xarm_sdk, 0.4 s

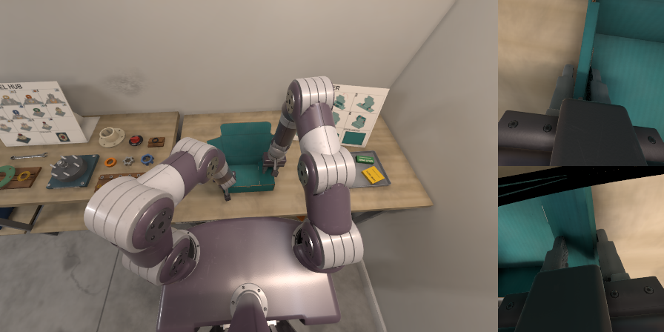R 422 -125 909, 1 12 -99, 0 -99 -12, 40. L 427 97 876, 52 14 -84, 0 -99 -17, 21. Base. Camera 7 -3 1673, 50 -3 -86, -6 -100 0
right.set_servo_cartesian([422.2, -124.7, 908.7, -173.3, -0.7, 0.1])
right.set_gripper_position(361)
left.set_servo_cartesian([426.8, 96.6, 875.9, -168.6, -30.9, -5.9])
left.set_gripper_position(192)
base.move(0.0, 0.0, 0.0)

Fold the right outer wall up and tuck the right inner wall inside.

right.set_servo_cartesian([422.9, -126.5, 896.2, -183.5, -1.6, 0.5])
right.set_gripper_position(308)
left.set_servo_cartesian([427.4, 97.1, 873.1, -166.8, -31.5, -6.7])
left.set_gripper_position(160)
base.move(-0.1, -0.1, 0.0)
